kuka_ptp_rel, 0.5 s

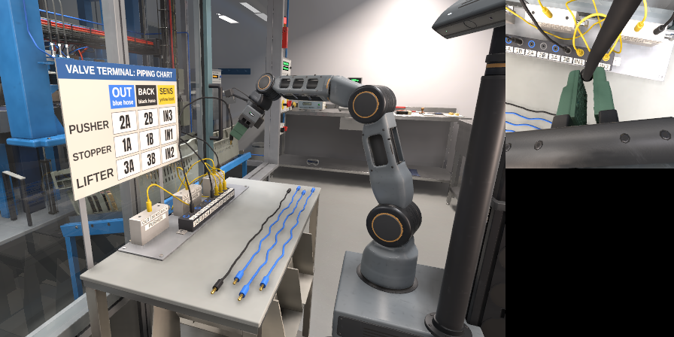R joints 20 10 80 25 64 -46, 565 -108 247, 54 20 -81, 35 -94 0, 11. Torso joints 298. Base. Camera 139 861 408, 34 -90 -26, -93 -36 1

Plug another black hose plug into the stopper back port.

PTP_REL {A1 -15.87, A2 11.20, A3 -13.47, A4 -19.50, A5 -3.27, A6 35.31}
GRIP(0.0)
